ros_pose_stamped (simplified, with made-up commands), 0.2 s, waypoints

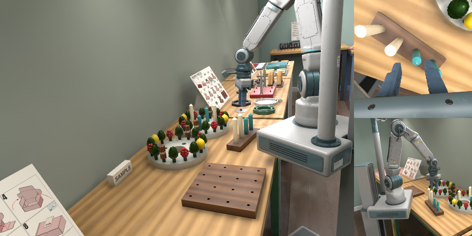R 368 96 194, 4 8 -100, 88 -48 0, 35. Base. Camera -548 968 559, 83 -46 -31, -52 -85 -12
pose: {position: {x: 0.3675, y: 0.0957, z: 0.1936}, orientation: {x: -0.860, y: -0.508, z: -0.041, w: 0.025}}
gripper: {position: 0.0351}
base: {forward: 0.0000, left: 0.0000, turn_left: 0.000}

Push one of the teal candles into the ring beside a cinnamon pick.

pose: {position: {x: 0.3656, y: 0.0817, z: 0.1626}, orientation: {x: -0.883, y: -0.466, z: -0.042, w: 0.023}}
base: {forward: -0.0002, left: 0.0001, turn_left: 0.000}
